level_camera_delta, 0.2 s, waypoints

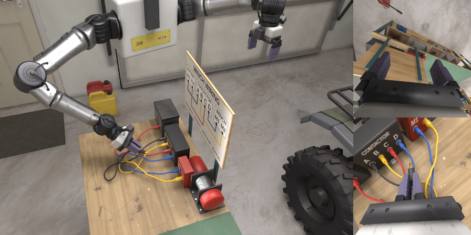R -161 922 815, 74 64 -18, -23 0 -97, 8. L 331 519 956, -1 100 -4, 55 -3 -84, 94. Base. Camera 1026, 1 67 74, 100 -1 0

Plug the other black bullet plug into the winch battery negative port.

R500500544501482501492 L500500500 B500500500
